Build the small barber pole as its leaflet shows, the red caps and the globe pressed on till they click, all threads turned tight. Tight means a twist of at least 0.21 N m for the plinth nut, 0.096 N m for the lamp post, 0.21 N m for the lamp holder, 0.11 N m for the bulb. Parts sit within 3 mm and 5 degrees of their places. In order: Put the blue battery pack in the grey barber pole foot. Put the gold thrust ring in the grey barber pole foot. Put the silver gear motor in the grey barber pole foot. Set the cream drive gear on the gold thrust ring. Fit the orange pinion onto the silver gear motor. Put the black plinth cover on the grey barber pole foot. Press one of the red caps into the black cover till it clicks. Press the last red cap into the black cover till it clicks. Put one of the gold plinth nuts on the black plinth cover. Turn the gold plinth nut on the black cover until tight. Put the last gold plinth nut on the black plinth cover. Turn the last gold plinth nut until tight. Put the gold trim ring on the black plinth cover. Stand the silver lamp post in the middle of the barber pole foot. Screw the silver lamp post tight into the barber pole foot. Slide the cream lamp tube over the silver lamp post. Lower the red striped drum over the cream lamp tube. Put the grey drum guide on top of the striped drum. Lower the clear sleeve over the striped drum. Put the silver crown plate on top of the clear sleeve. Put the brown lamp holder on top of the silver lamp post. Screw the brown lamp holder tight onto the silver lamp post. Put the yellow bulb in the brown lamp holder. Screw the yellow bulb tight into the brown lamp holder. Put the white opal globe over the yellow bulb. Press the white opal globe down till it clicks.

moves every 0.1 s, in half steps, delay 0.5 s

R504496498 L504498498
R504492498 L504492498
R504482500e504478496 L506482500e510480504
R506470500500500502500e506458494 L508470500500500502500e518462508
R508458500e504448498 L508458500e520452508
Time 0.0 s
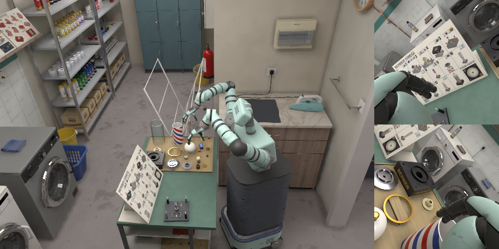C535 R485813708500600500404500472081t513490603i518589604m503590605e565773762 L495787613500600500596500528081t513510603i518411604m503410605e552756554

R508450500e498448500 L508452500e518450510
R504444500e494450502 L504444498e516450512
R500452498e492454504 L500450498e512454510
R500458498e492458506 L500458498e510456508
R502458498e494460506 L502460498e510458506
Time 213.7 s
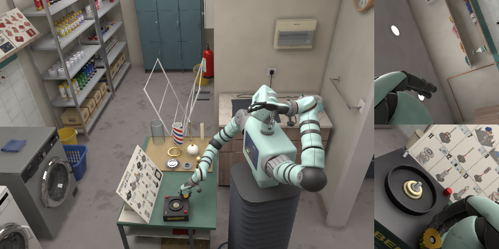C535 R475853559501600499402501522023t512521604i520557605m505557604e528806623 L556658478429521432569544442081t513510603i518411604m503410605e594691430

hold
R500498502t503514496m500493498
Rt501507498i500497499m500497499
Rt499500500i500501500m500501500
Rt500499500
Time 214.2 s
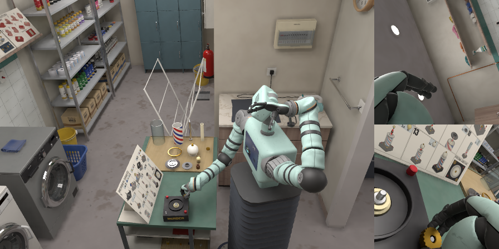C535 R475853559501600500439500580023t512522604i520558605m505557605e538813597 L556659478429521432568544442081t513510603i518411604m503410605e594691430

Rt500498500i500502500m500502500
Rt500498500i500502500m500502500
hold
R500496502500496500500i500501500
R500496502500492500500t500498500i500499500
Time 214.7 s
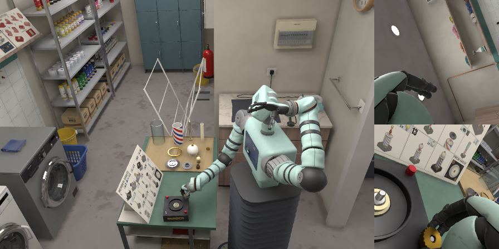C535 R475853559500600500440500580024t512522604i520559605m505558605e538813596 L556658478429521432568544442081t513510603i518411604m503410605e594691430

R500498502500468500500t501498500i500499500e481496547
R500498502500432500500
R501498504500408500500
R501498504498400498500i500501500e440450628
R501498504497398497500
R501498504499398496500
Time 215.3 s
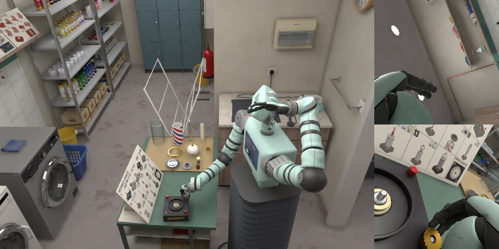C535 R475852559500600500438500578030t512519604i520561605m505561605e538813597 L556658478429521432568544442081t513510603i518411604m503410605e594691430

R502496502500400498500e448416583
R502496500498400498500
R500496500497398497500
R502496500497398497500
R498494502498426498500
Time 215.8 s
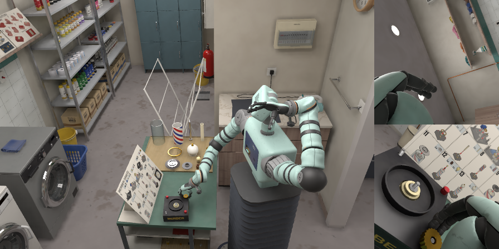C535 R475853559499600501400499509031t513517604i520561605m505561605e525804626 L556658478429521432568544442081t513510603i518411604m503410605e594691430

R495494503498468498500
hold
hold
hold
hold
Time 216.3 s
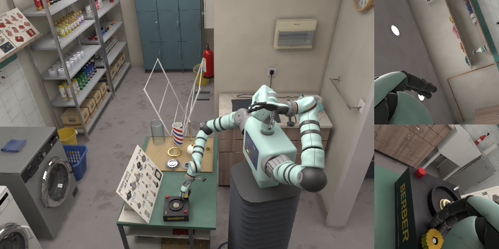C535 R476853559500600501436501424031t513517604i520561605m505561605e511781641 L556658478429521432568544442081t513510603i518411604m503410605e594691430

hold
R502496500
hold
hold
Rt500501500
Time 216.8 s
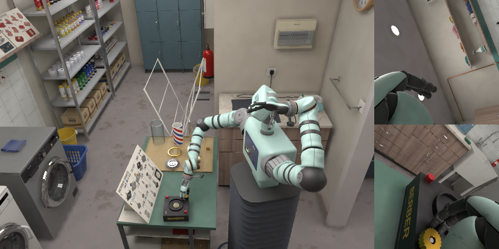C535 R475853559500600500447500415031t513517604i520561605m505561605e508776641 L556658478429521432568544442081t513510603i518411604m503410605e594691430

Rt500505500i500496500m500496500
hold
R500498500500502500500t500502500
R500498500500504500500t500499500i500496501m501496501
R502498500500508500500i500496500m501501500
R502498500500518500500i500495500
R502498500500548500500t500504499i500498499m500498499
R502498502500580502500t501511498i499497499m499494499e547576490
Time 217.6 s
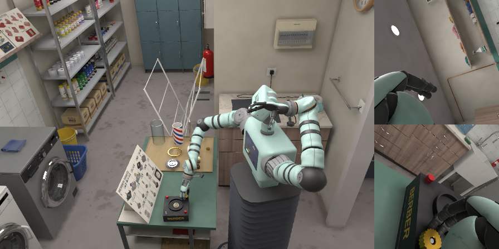C535 R475853559500600500447500415026t513519605i520558605m505558605e508776641 L556658478429521432568544442081t513510603i518411604m503410605e594691430

R500496502500596502500t501516496i499494498m499491498
R500496502500600502500t502517496i499492498m499491497
R500496502501600504500i499491498m500491497
R500496500501600504500
R500496500500598502500i498491497e553568396
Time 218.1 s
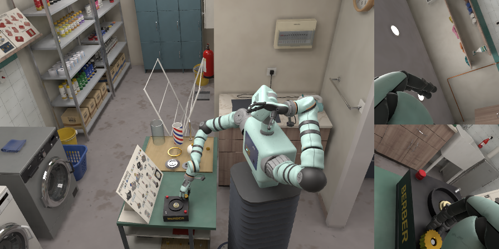C535 R475853559501600501426501433025t512519604i520555605m506558605e512782641 L556658478429521432569544442081t513510603i518411604m503410605e594691430

R502496500502598502500
R502496500502600502500e552540372
R502496500502592502500
R504498499502556500500
R506496499502520500500
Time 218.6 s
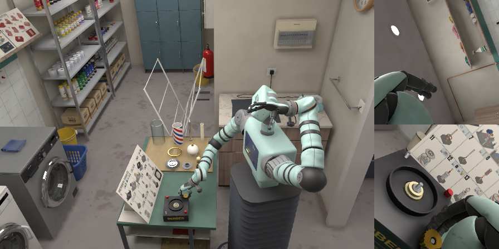C535 R475853559500600499402501520022t512520604i521554605m505557605e526804626 L556658478429521432569544442081t513510603i518411604m503410605e594691430

R504496501
hold
Rt501511497i499493498m500492497
Rt500504499i500498499m500497499
Rt500499500i500501500m500501500
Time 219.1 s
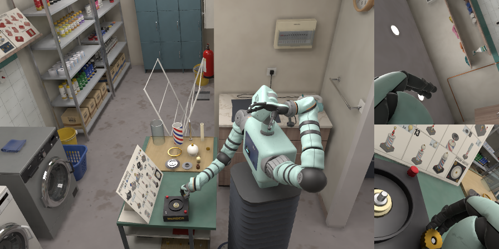C535 R474853559501600500440501580022t512521604i520555605m505557606e537813598 L556659478429521432569544442081t513510603i518411604m503410605e594691430

Rt500499500i500501500m500501500
Rt500498500i499502500m500502500
Rt500497500i499502500m500502500
Rt500497500i499503500m500503500
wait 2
R500498502500496500500
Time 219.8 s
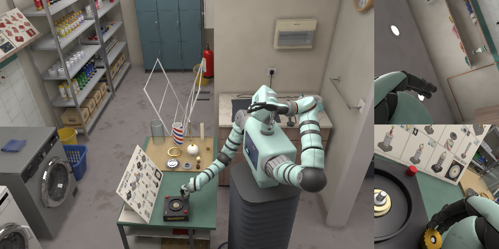C535 R475853559500600500440500580026t513520604i521558605m506559606e538813597 L556658478429521432568544442081t513510603i518411604m503410605e594691430

R500498502500486500500
R498496502498452500500m500499499e476494569
R498496502498418500500t500501500
R501498504500404500500e445460626
R503500503500400500500
R501498504500398498500
R500496502499398496500e445418594
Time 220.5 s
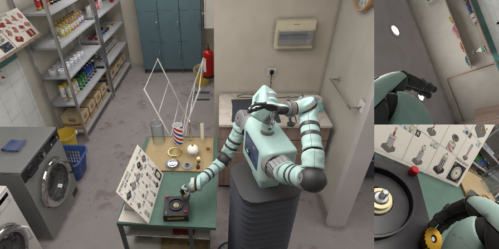C535 R475853558500600500436500577032t512517604i520561605m506562606e537813598 L556658478429521432568544442081t513510603i518411604m503410605e594691430

R500496502497400497500
R500496502498400498500
R502496500498398498500e443404537
R500496502498406498500
R497494503498442498500
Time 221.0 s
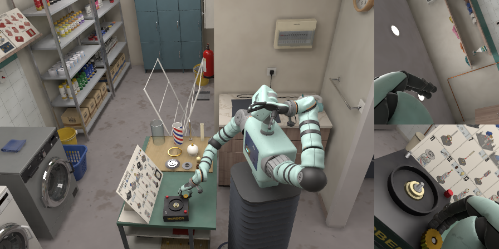C535 R475853559499600501400499501031t512518604i520561605m506561605e524802628 L556658479429521432568544442081t513510603i518411604m503410605e594691430

hold
hold
R500496502
Ri500497500m500498500
Ri500495500m500496500
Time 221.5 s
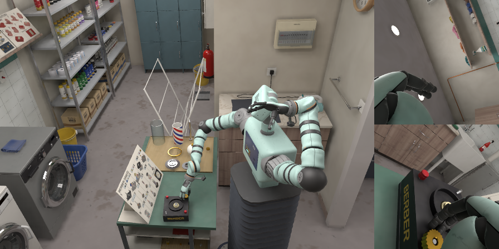C535 R475853559499600501440500420030t512518604i520561605m506561605e509778641 L556658478429521432568544442081t513510603i518411604m503410605e594691430

Ri500495500
R500496500500502500500i500495500m500496500
R500496500500504500500i500499500m500496500
R502498502500508500500m500495500
R502498502500518500500t500503500i500497500m500499500
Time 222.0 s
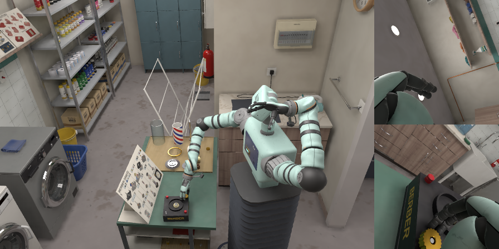C535 R475853559500600500447500415031t512517604i520560605m506561605e507775641 L556658478429521432568544442081t513510603i518411604m503410605e594691430

R504498501500548500500t501509499i499494499m500497499
R502498502500580500500t502516496i499491497m499494497
R500498502500596500500t502517496m499492496
R500496502500600502500t502517495i499491497m499490496e547582451
R502496502500600502500t501516496
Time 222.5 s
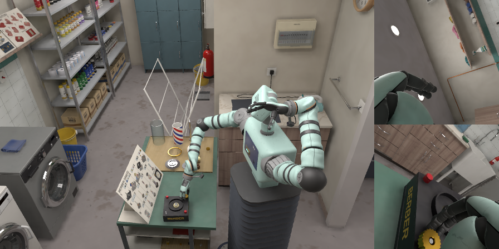C535 R475853559500600500444500417027t512517604i520556606m506556605e508776641 L556658478429521432569544442081t513510603i518411604m503410605e594691430

R502496500500600502500i498490498
R502496500502600502500t502515496
R502496500502600502500e553560384
R502496500502598502500
R504496499502592502500
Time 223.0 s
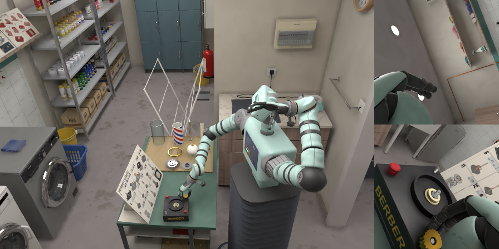C535 R475853559501600500404501473022t512520604i521554605m505556605e519794635 L556658478429521432569544442081t513510603i518411604m503410605e594691430

R506498499502558502500
hold
hold
R504496501500500500500
hold
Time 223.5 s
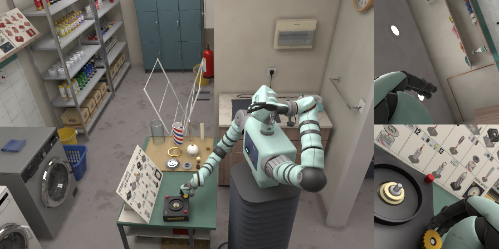C535 R474853559501600499421501562022t511520604i521553606m505556605e533812608 L556658478429521432569544442081t513510603i518411604m503410605e594691430

Rt502512498i498492498m500493498
Rt500504499i499497499m500498499
Rt499500500i500501500m500501500
R504498499t500499500i500501500m500501500
Rt500498500i500501500m500502500
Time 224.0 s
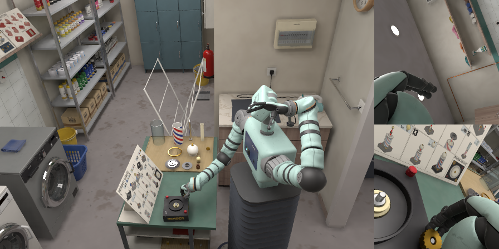C535 R474853559500600500440500580022t512521604i521554606m505556605e537813598 L556658478429521432569544442081t513510603i518411604m503410605e594691430

Rt500497500i500502500m500502500
Rt500496500i500503500m500503500
Rt500498500i499503499m500503499
Rm500501499
Ri500500499
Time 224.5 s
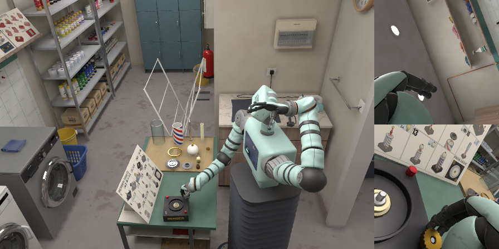C535 R475853559500600500440500580026t512520604i521557606m505559606e537813597 L556658478429521432568544442081t513510603i518411604m503410605e594691430

Rt500501500i500502500m500499500
R500498502500496500500
R500496502500486500500t501501500i499501500
R498496502500454500500e474490567
R498496502500420500500
R501498504500402500500
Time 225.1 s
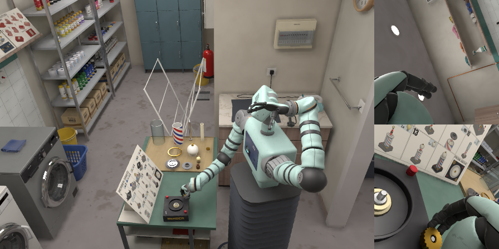C535 R475853559500600500440500580032t512516604i520560605m505562605e537813597 L556658478429521432568544442081t513510603i518411604m503410605e594691430

R501500504498398498500e440440621
R501498504497400497500
R501496504500400498500e446418591
R500496502500398498500
R500496500497398497500
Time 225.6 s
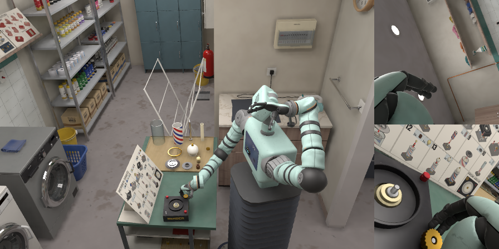C535 R475852558499600501417499555031t513517604i520561605m505561605e532811610 L556658478429521433568545442081t513510603i518411604m503410605e594691430

R502496500497398497500m501500500
R500496502498406498500e439402511
R497494503496444499500
R495494503498482498500
hold
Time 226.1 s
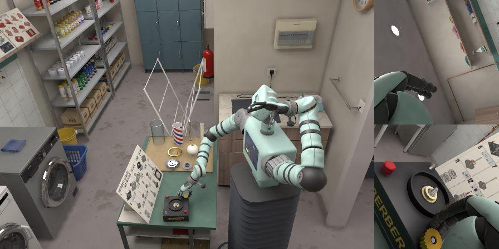C535 R475853559499600501407500464031t513517604i520561605m505561605e517792637 L556658479429521432568544442081t513510603i518411604m503410605e594691430

Rm500501501
Rt500503500i500497500m500498501
Rt500505500i500495500m500496500
Rm500494500
R502496500t500499500i500495500m500494500
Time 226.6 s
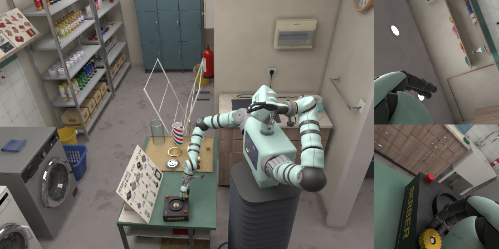C535 R475853559500600500447500415031t513517604i520561605m506560605e507774640 L556658478429521432569544442081t513510603i518411604m503410605e594691430

R502496500500504500500t500501500i500499500m500499500
R502498500500508500500t501508498i500497499m499497498
R504498501500518500500t501515496i499495498m499495497
R504498501500548500500t502519495i499493498m499493497
R502498500500580500500i499493498
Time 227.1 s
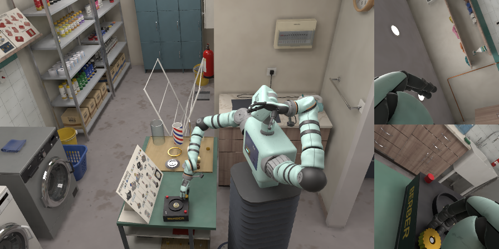C535 R475853559500600500447500415026t513519605i520558605m506557605e507774640 L556658478429521432568544442081t513510603i518411604m503410605e594691430

R502496500500596502500m500492497
R502496500500600502500t504516496
R502496498500600502500i499492498e545580433
R502496498502600502500
R502496498502600502500
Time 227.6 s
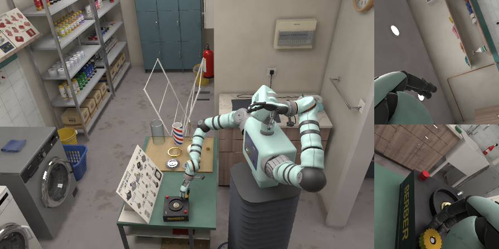C535 R475853559501600500432501427023t511520604i520556605m505556605e511780641 L556658478429521432569544442081t513510603i518411604m503410605e594691430

R502496500502598502500
R502496500502598502500e553544376
R502496498502592502500
R502498498502558502500
hold
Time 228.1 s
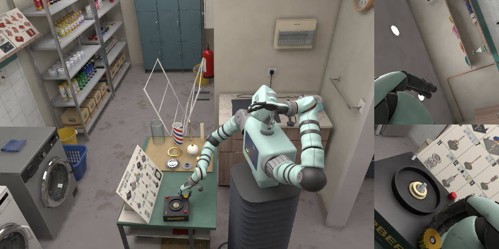C535 R475853559501600499401501511023t512521604i520556605m505556605e524802627 L556658478429521432569544442081t513510603i518411604m503410605e594691430

R502496500500504502500
hold
Rt502511497i499493498m500494498
Rt501504499i500498499m500498499
Rt500499500i500501500m500501500
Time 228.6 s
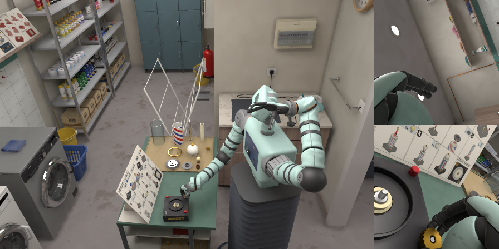C535 R475853559501600499438501579023t512521604i520557605m505557605e536813599 L556658478429521432568544442081t513510603i518411604m503410605e594691430

Rt500499500i500501500m500501500
Rt500498500i500501500m500501500
Rt500497500i500502500m500502500
hold
hold
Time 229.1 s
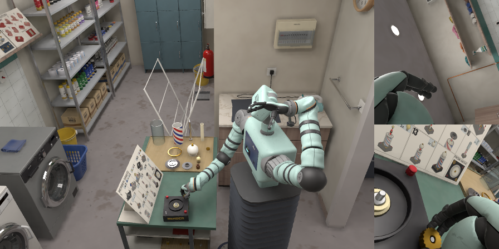C535 R475853559500600500440500580024t512521604i520557605m505557605e537813598 L556658478429521432568544442081t513510603i518411604m503410605e594691430

hold
R500498502500496500500
R500498502500486500500
R498496502500452500500e476492567
R500496502500418500500
R501498504500404500500e443456625
R501500504500400498500
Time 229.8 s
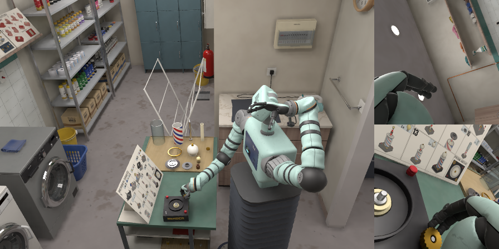C535 R475853559500600500440500580031t512517604i520561605m505561605e537813598 L556658478429521432568544442081t513510603i518411604m503410605e594691430

R503500503499400496500
R503496503497400497500e448418591
R500496502498398498500t501500500
R500496502498398498500
R502496500497400497500e446406532
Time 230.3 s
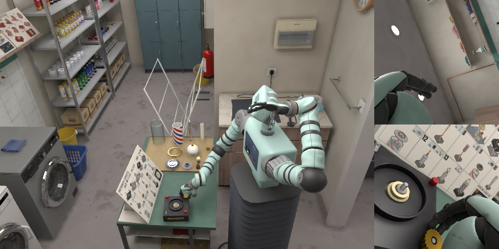C535 R475853558499600501407499538031t512517604i520561605m505561605e528808618 L556658478429521433568544442081t513510603i518411604m503410605e594691430

R500496502497406497500
R497494503498442498500
Rm500501500
R500496500
hold
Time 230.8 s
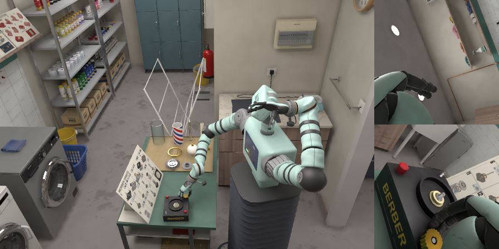C535 R475853559499600501416500446031t513517604i520561605m505561605e515787639 L556658478429521432568544442081t513510603i518411604m503410605e594691430

Rt500502500i500497500m500497500
Rt500505500i500495500m500495500
hold
Rt500499500i500495500m500495500
Ri500495500m500500499
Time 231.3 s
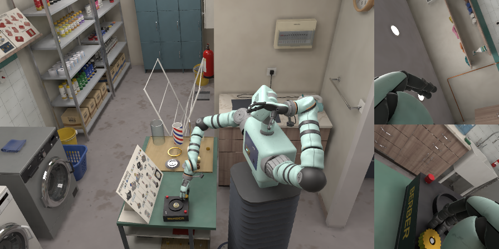C535 R475853559500600500447500415031t513517604i520561605m505561605e506774640 L556658478429521432568544442081t513510603i518411604m503410605e594691430

Rt500503499i499499499m500498499
Rt500511498i499497499m500496498
Rt501517496i499495498m500493498
Rt501518496i499493498m500493498
hold
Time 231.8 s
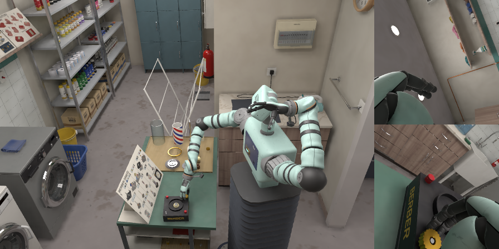C535 R475853559500600500447500415026t513518604i521556606m505557606e506774640 L556658478429521432568544442081t513510603i518411604m503410605e594691430

R500496502500504500500t501516496m499492497
R500496500500508500500
R502498500500518500500t501515496
R502498500500548500500
R500498500500580500500
R500498502500596502500
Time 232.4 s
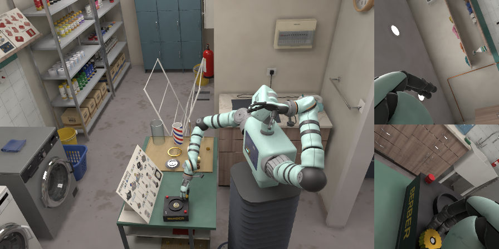C535 R475853559500600500447500415023t513521604i520555605m506557605e506774640 L556658478429521432568544442081t513510603i518411604m503410605e594691430

R500498502500600502500e547584453
R502498500500600502500
R502498500502600502500
R502498502502600502500e550570401
R502498502502600502500
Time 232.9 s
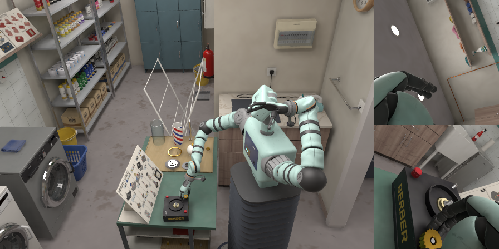C535 R475853559502600500420501440023t513521604i520555605m505557605e513784640 L556658478429521432569544442081t513510603i518411604m503410605e594691430

R500498500502598502500
R502498502502592500500t506515496i498493498
R504498501502558500500
R504498499502520502500t510516496
R502498500
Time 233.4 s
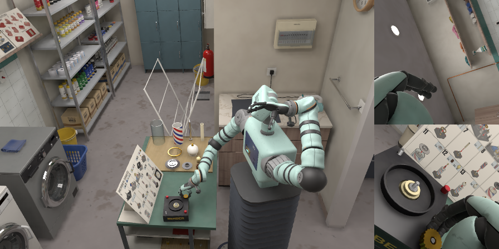C535 R475853559501600499404501529022t510521604i521555605m505557605e526806622 L556658478429521432569544442081t513510603i518411604m503410605e594691430

hold
Rt505511497i498493498m500494498
Rt499504499i500498499m500498499
Rt496499500i500501500m500501500
Rt497498500i500501500m500501500
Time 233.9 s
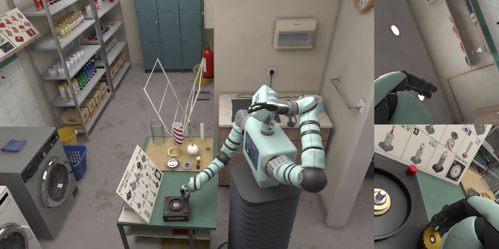C535 R475853559500600499439501580022t508522604i521556605m505557605e537813598 L556658478429521432568544442081t513510603i518411604m503410605e594691430

Rt498498500i500502500m500501500
Rt499497500i500502500m500502500
Ri500502500
hold
hold
R498496502500498500500t501500500e493498506
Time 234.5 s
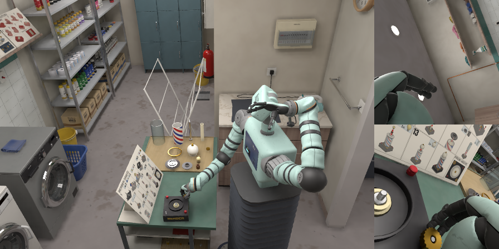C535 R475853559500600500439500579025t510520604i521558605m504559605e537813598 L556658478429521432568544442081t513510603i518411604m503410605e594691430

R498496502500494500500t502500500i499501500m501500500e491498514
R500498502500474500500t503500500e486496538
R500498502500452500500
R501498504500444498500
R501498504498446498500
R501496504498466500500
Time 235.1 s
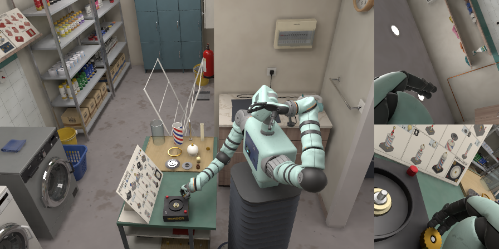C535 R475853559500600500438500579030t510518604i521560605m504561605e536812599 L556658478429521432568544442081t513510603i518411604m503410605e594691430

hold
R502498500500498498500
hold
R500498500t501502500i500497500m500497500
Rt501504500i500495500m500495500
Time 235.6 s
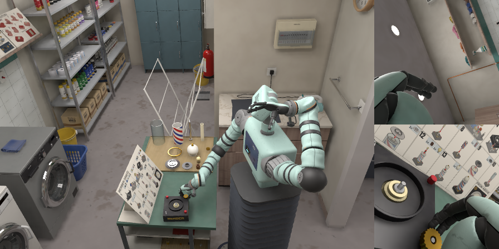C535 R475853559500600500412500547031t512518604i520561605m505561605e530809614 L556658478429521432568544442081t513510603i518411604m503410605e594691430

R498498500m500495500
Rt500504500i500495500m500500499
Rt500499500i500495500m500501500
Rt500501500i500499500m500499500
Rt501514497i499494498m500491498
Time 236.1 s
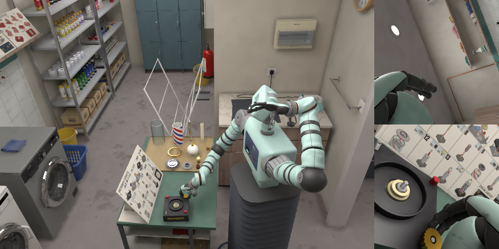C535 R475853559500600500411500545029t512518604i520560605m505560605e530809616 L556658478429521432568544442081t513510603i518411604m503410605e594691430

Rt503525492i498489496m499487495
Rt503522493i498490497m499489496
Rt503524491i498489496m499488495
Rt503526491i498488496m500487495
Rt504529488i498486495m500485494
Rt504532486i498485494m500484493
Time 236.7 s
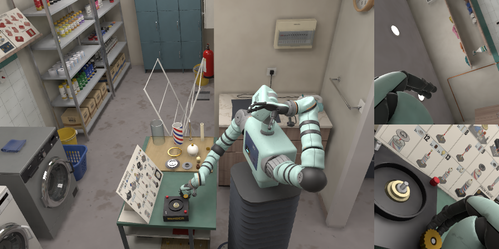C535 R474853559500600500411500545023t512521604i520555605m505557605e529809615 L556658478429521432568544442081t513510603i518411604m503410605e594691430

Rt505533485i498484494m500483493
hold
R499496504
Re493496506
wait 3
R499496504500506500500
R499498504500512500500
R498498502500516500500
